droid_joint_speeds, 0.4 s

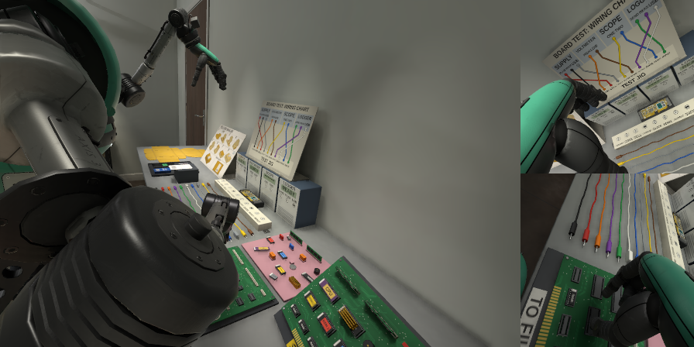R joints 27 66 -65 125 59 -39 -17, 296 -120 61, 1 -1 -100, 34 94 -1, 16, tips 15 25 124, 16 68 125, 7 44 69, -10 40 62, -21 38 56. L joints 73 54 -28 114 67 -111 38, 450 264 498, 0 0 -100, -100 0 0, 96, tips 15 12 123, 21 -106 124, 4 -106 125, -13 -107 122, -28 -104 102. Torso joints 342. Base. Camera 79 -610 478, 56 77 -31, 82 -57 9

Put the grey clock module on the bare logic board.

[-0.20, -0.04, 0.38, -0.09, -1.02, -0.18, 1.80, 0.83, 0.000, 0.000, 0.000, -0.003, 0.002, 0.000, -0.001, 0.000, 0.005, 0.000, -0.001, 0.006, -0.001, -0.001, 0.006, 0.01, 0.00, 0.00, -0.01, 0.00, -0.01, 0.00, 0.00, 0.000, 0.000, 0.000, 0.000, 0.000, 0.000, 0.000, 0.000, 0.000, 0.000, 0.000, 0.000, 0.000, 0.000, 0.000, -0.003, 0.000, 0.000, 0.000]
